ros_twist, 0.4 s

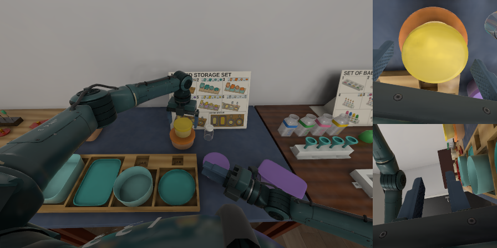R 370 23 163, 26 97 2, 0 2 -100, 31. L 600 167 123, 0 0 -100, -1 -100 0, 110. Base. Head 15 43. Camera 109 21 594, 71 19 -68, 25 -97 0

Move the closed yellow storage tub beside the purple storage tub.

right_twist: {linear: {x: 0.000, y: 0.000, z: 0.000}, angular: {x: 0.00, y: 0.00, z: 0.00}}
right_gripper: {position: 0.031}
left_twist: {linear: {x: 0.000, y: 0.000, z: -0.020}, angular: {x: 0.00, y: 0.00, z: 0.00}}
left_gripper: {position: 0.077}
cmd_vel: {linear: {x: 0.000, y: 0.000}, angular: {z: 0.000}}
head: {pan: 0.00, tilt: 0.00}
